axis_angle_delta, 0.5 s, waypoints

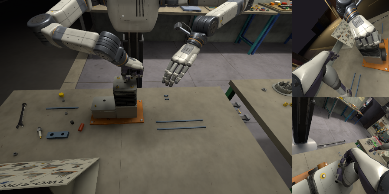R 482 -19 215, 0 1 -100, -58 81 0, 8, tips 18 31 106, 18 64 108, 6 43 74, -10 40 66, -21 39 60. L 545 154 273, 12 -13 -98, -69 70 -18, 96, tips 15 19 119, 21 -112 121, 4 -112 122, -12 -113 118, -28 -111 98. Base. Camera 992 -19 626, -69 10 -72, 9 99 5

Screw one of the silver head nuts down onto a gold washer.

right position: -0.2 0.2 0.0; rotation: -0.01 0.00 1.00 15.6; gripper: 0.8; thumb: 0.1 0.0 0.0; index: 0.0 0.0 -0.1; middle: 0.0 0.0 -0.1; ring: 0.0 0.0 -0.1; little: 0.0 0.0 0.0
left position: 0.0 0.0 0.0; thumb: 0.0 0.0 0.0; ring: 0.0 0.0 0.0; little: 0.0 0.0 0.0
base: 0.0 0.0 0.0
